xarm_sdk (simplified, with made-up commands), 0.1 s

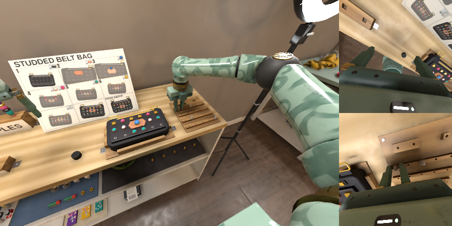R 597 -245 870, 0 0 -100, -1 -100 0, 22. L 563 308 1020, 0 0 -100, 35 -94 0, 110. Base. Camera 184 -30 1281, 67 -27 -70, -37 -93 0
right.set_servo_cartesian([597.1, -245.1, 870.3, -179.7, -0.2, -0.4])
right.set_gripper_position(168)
left.set_servo_cartesian([562.8, 308.5, 1020.4, -180.0, 0.2, 20.7])
left.set_gripper_position(850)
base.move(0.0, 0.0, 0.0)

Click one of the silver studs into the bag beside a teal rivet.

right.set_servo_cartesian([596.6, -245.1, 870.1, -179.7, -0.2, -0.4])
left.set_servo_cartesian([562.6, 308.6, 1020.5, -180.0, 0.2, 20.7])
base.move(0.0, 0.1, 0.0)
